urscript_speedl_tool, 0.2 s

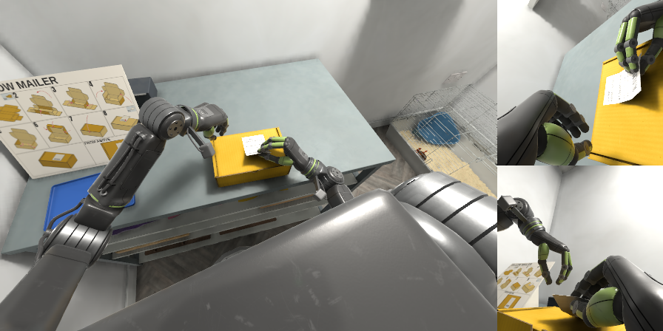R 43 493 343, -93 30 20, -18 -86 48, 0, tips 15 42 124, 21 55 125, 4 51 124, -12 50 121, -27 50 109. L -97 455 384, -5 97 24, -68 14 -72, 10, tips 15 -34 124, 21 -59 126, 4 -60 126, -12 -60 122, -28 -62 109. Base. Head -24 59. Camera 601, 0 86 51, 100 0 0

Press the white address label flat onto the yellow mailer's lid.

speedl(in_tool([0.000, 0.000, 0.000, 0.00, 0.00, 0.00]), a=5) # right
rq_move(255) # right
set_thumb([0.000, 0.000, 0.000]) # right
set_index([0.000, 0.000, 0.000]) # right
set_middle([0.000, 0.000, 0.000]) # right
set_ring([0.000, 0.000, 0.000]) # right
set_little([0.000, 0.000, 0.000]) # right
speedl(in_tool([0.000, 0.000, 0.000, 0.00, 0.00, 0.00]), a=5) # left
rq_move(228) # left
set_thumb([0.000, 0.000, 0.000]) # left
set_index([0.000, 0.000, 0.000]) # left
set_middle([0.000, 0.000, 0.000]) # left
set_ring([0.000, 0.000, 0.000]) # left
set_little([0.000, 0.000, 0.000]) # left
set_base([0.000, 0.000, 0.00])
set_head([0.00, 0.00])
